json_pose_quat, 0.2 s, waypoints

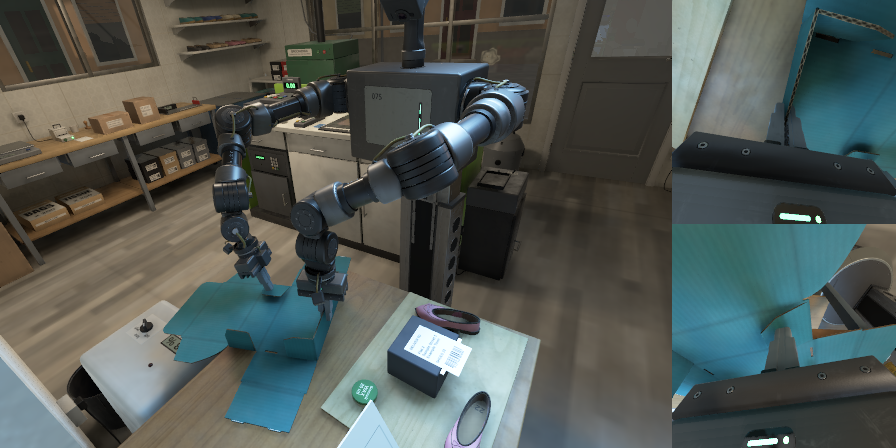R 566 -144 853, -12 25 -96, -90 -44 0, 0. L 558 82 874, 0 0 -100, 46 -89 0, 3. Base. Camera 959 545 1500, -61 -60 -52, -67 74 -8
{"right": {"position": [0.566, -0.144, 0.853], "rotation": [0.073, -0.841, 0.522, 0.118], "gripper": 0.000}, "left": {"position": [0.558, 0.082, 0.874], "rotation": [0.001, 0.972, 0.234, 0.001], "gripper": 0.003}, "base": [0.000, 0.000, 0.000]}

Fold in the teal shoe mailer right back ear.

{"right": {"position": [0.579, -0.173, 0.853], "rotation": [0.080, -0.841, 0.522, 0.118]}, "left": {"position": [0.557, 0.081, 0.874], "rotation": [0.001, 0.973, 0.230, -0.001], "gripper": 0.000}, "base": [0.000, 0.000, 0.001]}
